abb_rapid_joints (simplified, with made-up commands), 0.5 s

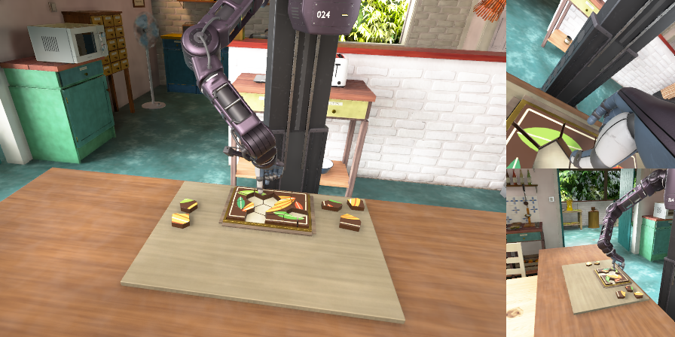R joints 39 46 -84 77 96 -70 -125, 302 -214 49, 0 0 -100, -83 55 0, 25, tips 13 14 104, 13 65 105, 6 37 62, -8 33 55, -18 33 50. Torso joints 925. Base. Camera 1005 -397 497, -86 18 -48, 19 98 4
MoveAbsJ [38.9,46.2,-83.8,77.2,96.5,-70.3,-125.3], v10, fine, tool0;
g_MoveTo 24.7;
Set_thumb [12.5,13.7,104.4];
Set_index [12.8,64.9,105.2];
Set_middle [5.6,37.0,61.8];
Set_ring [-8.3,33.5,55.2];
Set_little [-17.6,32.8,49.7];
Set_torso [925.0];
Set_base [0.0,0.0,0.0];

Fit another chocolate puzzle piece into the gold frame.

MoveAbsJ [46.3,35.3,-88.9,75.0,98.1,-70.0,-115.8], v200, fine, tool0;
g_MoveTo 25.6;
Set_thumb [12.5,12.9,104.4];
Set_index [12.8,65.1,105.2];
Set_middle [5.6,37.0,61.9];
Set_ring [-8.5,33.6,54.4];
Set_little [-17.4,32.9,49.9];
Set_torso [926.7];
Set_base [0.1,0.2,0.0];
